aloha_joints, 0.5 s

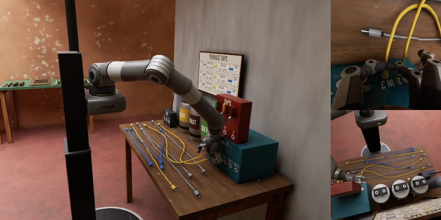R joints 67 78 45 86 -56 42 -113, 593 -269 64, 20 27 -94, -3 96 27, 0, tips 0 -11 157, 30 94 177, 0 7 159, -30 106 172. Torso joints 899. Base. Camera -149 -1258 696, 40 88 -28, 91 -41 2
[1.162, 1.355, 0.781, 1.509, -0.971, 0.731, -1.968, 0.00, 0.000, -0.011, 0.157, 0.030, 0.094, 0.177, 0.000, 0.007, 0.159, -0.030, 0.106, 0.172, 0.899, 0.000, 0.000, 0.000]

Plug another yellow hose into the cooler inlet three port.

[1.138, 1.365, 0.796, 1.470, -0.970, 0.745, -1.998, 0.00, 0.000, 0.005, 0.146, 0.030, 0.094, 0.177, 0.000, -0.019, 0.140, -0.030, 0.107, 0.171, 0.900, 0.000, 0.000, 0.000]
